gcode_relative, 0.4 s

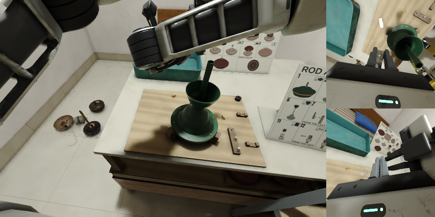R 538 0 335, 88 -36 -31, 1 -63 77, 2. L 548 -39 322, 18 0 -98, -95 -24 -18, 20. Base. Head 8 49. Camera 117 11 513, 65 10 -75, 15 -99 0

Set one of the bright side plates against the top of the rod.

T1 G91 G1 X0.0 Y0.0 Z0.0 A0.0 B0.0 C0.0 S0.0
T2 G91 G1 X0.0 Y0.3 Z-0.5 A0.2 B0.1 C0.1 S35.3
